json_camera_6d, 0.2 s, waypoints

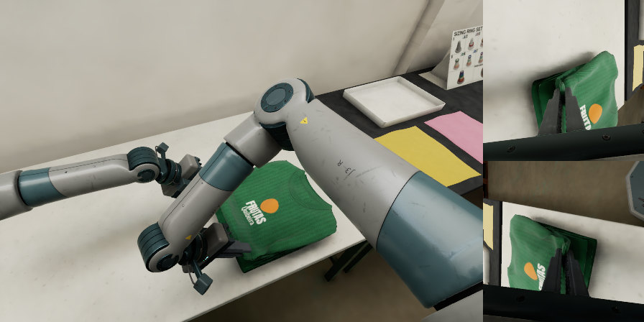R 7 237 635, 62 30 73, -68 67 30, 8. L -81 85 770, 62 29 73, 68 -67 -30, 8. Base. Head 0 48. Camera 738, 0 -67 -75
{"right": {"position": [0.007, 0.237, 0.635], "rotation": [0.399, 0.682, -0.612, -0.680, 0.668, 0.302], "gripper": 0.008}, "left": {"position": [-0.081, 0.085, 0.770], "rotation": [-0.402, -0.683, 0.610, 0.678, -0.670, -0.303], "gripper": 0.008}, "base": [0.000, 0.000, 0.000], "head": [0.001, 0.838]}

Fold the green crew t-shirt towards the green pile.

{"right": {"position": [0.004, 0.244, 0.641], "rotation": [0.402, 0.687, -0.605, -0.684, 0.665, 0.300], "gripper": 0.007}, "left": {"position": [-0.084, 0.093, 0.776], "rotation": [-0.403, -0.682, 0.610, 0.680, -0.670, -0.299], "gripper": 0.007}, "base": [0.000, 0.000, 0.000], "head": [0.000, 0.838]}
